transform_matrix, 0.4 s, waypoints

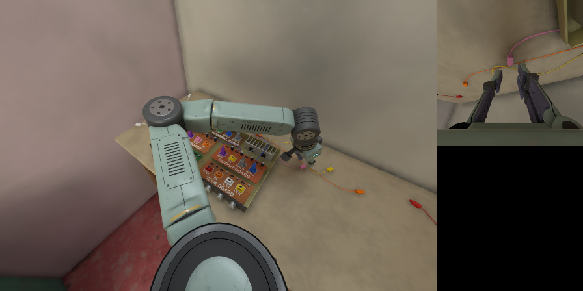R 600 -337 58, 18 -46 -87, 94 35 1, 30. Base. Camera 235 0 548, 67 0 -75, 0 -100 0
matrix: -0.300 0.937 0.180 0.600 0.818 0.350 -0.457 -0.337 -0.491 0.011 -0.871 0.058; gripper: 0.030
base: 0.000 0.000 0.000

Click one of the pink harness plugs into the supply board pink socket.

matrix: -0.299 0.937 0.180 0.600 0.810 0.349 -0.471 -0.335 -0.504 0.005 -0.864 0.025
